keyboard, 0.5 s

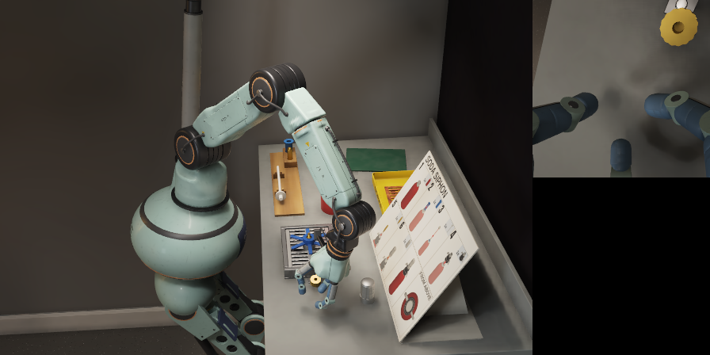R 66 1076 1214, -35 93 12, 92 36 -14, 42, tips 0 -29 147, 25 15 147, -25 14 147. Base. Camera 1124, -3 52 85, 100 5 0

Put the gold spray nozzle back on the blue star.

> a3 r5 w28 i8 e3 l17 x1 index 0 -1 0
